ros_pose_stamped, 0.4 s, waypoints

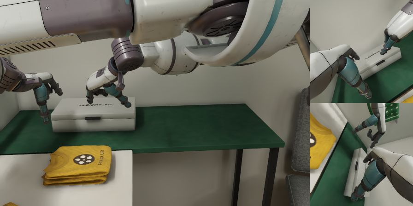R 625 212 157, 41 -35 -84, 66 75 1, 85, tips 21 -14 152, 21 129 153, 9 54 93. L 692 391 155, 24 -32 -92, -80 48 -37, 85, tips 21 14 152, 22 -129 153, 9 -54 93. Base. Camera -345 500 519, 84 -41 -35, -44 -90 -1
right_pose: {position: {x: 0.6246, y: 0.2118, z: 0.1568}, orientation: {x: 0.340, y: 0.898, z: -0.096, w: 0.265}}
right_gripper: {position: 0.0851}
right_thumb: {thumb_x: 0.0211, thumb_y: -0.0136, thumb_z: 0.1518}
right_index: {index_x: 0.0213, index_y: 0.1294, index_z: 0.1528}
right_middle: {middle_x: 0.0089, middle_y: 0.0543, middle_z: 0.0926}
left_pose: {position: {x: 0.6915, y: 0.3908, z: 0.1549}, orientation: {x: -0.471, y: 0.858, z: -0.201, w: 0.027}}
left_gripper: {position: 0.0846}
left_thumb: {thumb_x: 0.0210, thumb_y: 0.0137, thumb_z: 0.1518}
left_index: {index_x: 0.0219, index_y: -0.1285, index_z: 0.1532}
left_middle: {middle_x: 0.0088, middle_y: -0.0540, middle_z: 0.0928}
base: {forward: 0.0000, left: 0.0000, turn_left: 0.000}

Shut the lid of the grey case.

right_pose: {position: {x: 0.6041, y: 0.1966, z: 0.1794}, orientation: {x: 0.383, y: 0.886, z: -0.106, w: 0.238}}
right_gripper: {position: 0.0852}
right_thumb: {thumb_x: 0.0212, thumb_y: -0.0134, thumb_z: 0.1523}
right_index: {index_x: 0.0214, index_y: 0.1296, index_z: 0.1529}
right_middle: {middle_x: 0.0089, middle_y: 0.0544, middle_z: 0.0927}
left_pose: {position: {x: 0.6915, y: 0.3909, z: 0.1550}, orientation: {x: -0.471, y: 0.858, z: -0.201, w: 0.027}}
left_gripper: {position: 0.0847}
left_thumb: {thumb_x: 0.0215, thumb_y: 0.0131, thumb_z: 0.1516}
left_index: {index_x: 0.0219, index_y: -0.1297, index_z: 0.1530}
left_middle: {middle_x: 0.0088, middle_y: -0.0543, middle_z: 0.0924}
base: {forward: -0.0001, left: 0.0000, turn_left: 0.000}
